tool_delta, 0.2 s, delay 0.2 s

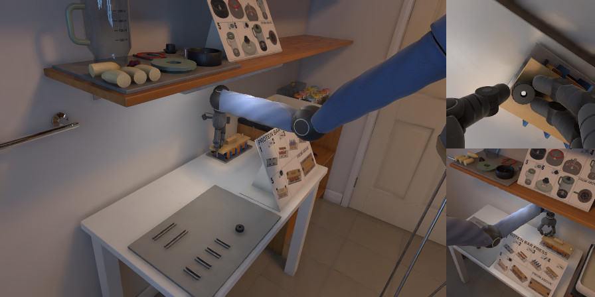R 15 650 1295, 0 100 2, 14 -2 99, 26, tips 0 -25 176, 15 24 178, -15 24 178. Base. Camera 732, 3 46 89, 100 -6 0

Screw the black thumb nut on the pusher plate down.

R498502500500500392511t500494500i500505500m500506500 B500500500
